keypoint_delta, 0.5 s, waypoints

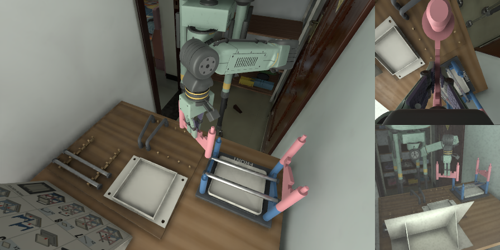R 24 434 364, 0 100 0, 83 0 56, 9. Base. Camera 643, 0 75 66, 100 0 0

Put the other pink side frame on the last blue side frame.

R533483466504499516497499482 B500500500
